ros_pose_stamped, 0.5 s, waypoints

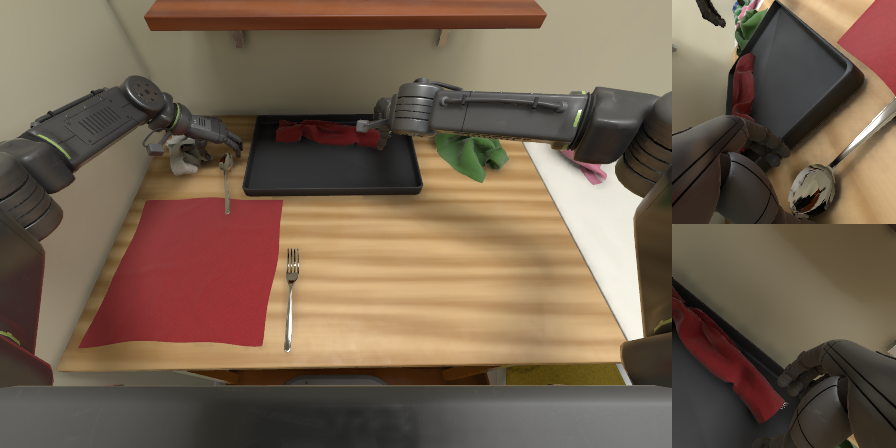R 633 -95 967, 21 7 -98, 98 3 21, 49, tips 12 8 104, 18 70 105, 3 70 105, -11 71 102, -23 73 91. L 648 278 892, 22 5 -97, -20 98 0, 59, tips 13 -3 105, 20 -76 106, 5 -75 105, -8 -34 56, -18 -32 50. Base. Head 0 57. Camera 125 1 1391, 54 0 -84, 0 -100 0
right_pose: {position: {x: 0.6328, y: -0.0951, z: 0.9673}, orientation: {x: 0.691, y: 0.714, z: 0.099, w: 0.050}}
right_gripper: {position: 0.0495}
right_thumb: {thumb_x: 0.0125, thumb_y: 0.0083, thumb_z: 0.1044}
right_index: {index_x: 0.0179, index_y: 0.0704, index_z: 0.1051}
right_middle: {middle_x: 0.0031, middle_y: 0.0704, middle_z: 0.1052}
right_ring: {ring_x: -0.0108, ring_y: 0.0708, ring_z: 0.1022}
right_little: {little_x: -0.0229, little_y: 0.0727, little_z: 0.0913}
left_pose: {position: {x: 0.6480, y: 0.2780, z: 0.8916}, orientation: {x: -0.100, y: 0.988, z: 0.012, w: 0.113}}
left_gripper: {position: 0.0593}
left_thumb: {thumb_x: 0.0129, thumb_y: -0.0034, thumb_z: 0.1046}
left_index: {index_x: 0.0201, index_y: -0.0755, index_z: 0.1056}
left_middle: {middle_x: 0.0054, middle_y: -0.0751, middle_z: 0.1054}
left_ring: {ring_x: -0.0081, ring_y: -0.0339, ring_z: 0.0556}
left_little: {little_x: -0.0181, little_y: -0.0325, little_z: 0.0504}
base: {forward: 0.0000, left: 0.0000, turn_left: 0.000}
head: {pan: -0.001, tilt: 0.999}

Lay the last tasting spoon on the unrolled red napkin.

right_pose: {position: {x: 0.6327, y: -0.0958, z: 0.9668}, orientation: {x: 0.690, y: 0.715, z: 0.101, w: 0.052}}
right_gripper: {position: 0.0486}
right_thumb: {thumb_x: 0.0126, thumb_y: 0.0086, thumb_z: 0.1044}
right_index: {index_x: 0.0178, index_y: 0.0702, index_z: 0.1051}
right_middle: {middle_x: 0.0032, middle_y: 0.0699, middle_z: 0.1052}
right_ring: {ring_x: -0.0107, ring_y: 0.0703, ring_z: 0.1022}
right_little: {little_x: -0.0229, little_y: 0.0720, little_z: 0.0913}
left_pose: {position: {x: 0.6483, y: 0.2774, z: 0.8723}, orientation: {x: -0.102, y: 0.988, z: 0.012, w: 0.112}}
left_gripper: {position: 0.0467}
left_thumb: {thumb_x: 0.0129, thumb_y: -0.0140, thumb_z: 0.1046}
left_index: {index_x: 0.0201, index_y: -0.0696, index_z: 0.1057}
left_middle: {middle_x: 0.0053, middle_y: -0.0681, middle_z: 0.1052}
left_ring: {ring_x: -0.0079, ring_y: -0.0341, ring_z: 0.0551}
left_little: {little_x: -0.0172, little_y: -0.0327, little_z: 0.0490}
base: {forward: -0.0002, left: -0.0002, turn_left: 0.000}
